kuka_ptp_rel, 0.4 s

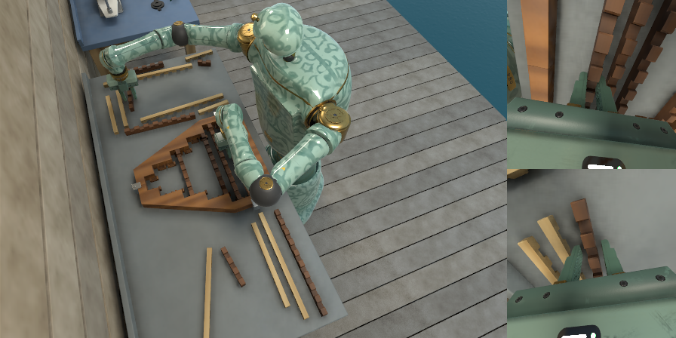R joints 84 54 -66 68 116 -118 -24, 576 -452 21, 0 0 -100, -96 27 0, 32. L joints 100 21 -89 125 126 -112 41, 349 44 46, 0 2 -100, 99 -17 -1, 16. Torso joints 258. Base. Camera 653 669 1080, -28 -44 -86, -85 52 1

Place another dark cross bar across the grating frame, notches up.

R: PTP_REL {A1 -0.43, A2 -0.04, A3 0.06, A4 -0.05, A5 -0.45, A6 0.55, A7 -0.34}
L: PTP_REL {A1 -2.73, A2 1.48, A3 -0.07, A4 0.57, A5 -3.24, A6 0.87, A7 -1.37}
L: GRIP(0.0)
